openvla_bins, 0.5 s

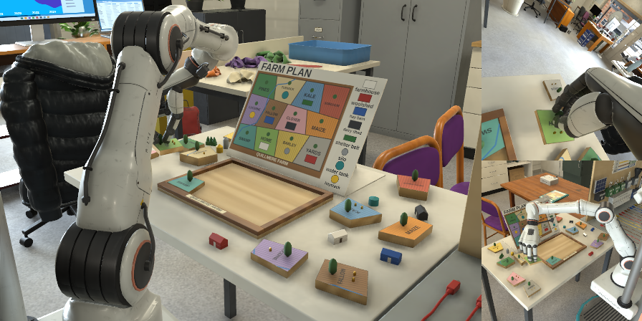R -212 -65 1248, -8 93 37, -99 -11 7, 3, tips 21 55 176, 34 79 178, 8 79 178, -14 58 83, -30 58 75. Base. Camera 1284, -1 -93 -35

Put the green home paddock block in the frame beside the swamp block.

149 135 106 129 224 165 0 128 129 128 128 128 128 128 128 128 128 130 127 127 129 126 128 128 128
